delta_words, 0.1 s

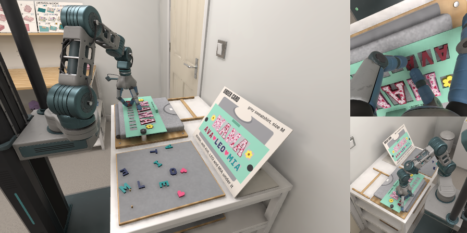R -250 432 923, 0 100 0, 75 0 66, 14, tips 0 -16 158, 112 0 148, 0 16 158, -116 0 145. Base. Camera 507, 1 49 87, 100 -2 0

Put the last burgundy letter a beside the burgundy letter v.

R right 1 down 1 away 1 tipaway 0 close 14t500504499i500500500m500494497r500500499 B500500500
